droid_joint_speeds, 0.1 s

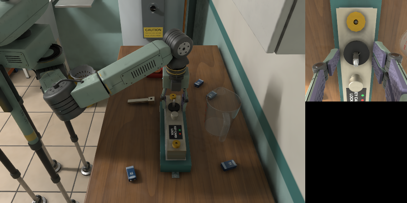R joints 60 108 -74 87 -72 106 -63, 735 -122 115, 0 0 -100, 100 8 0, 56. Torso joints 611. Base. Camera 730 -742 702, -9 73 -68, 99 10 -2

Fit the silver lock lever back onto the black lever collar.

[-0.01, 0.04, 0.02, -0.04, 0.02, 0.03, -0.01, 0.53, 0.001, 0.000, 0.000, 0.00]
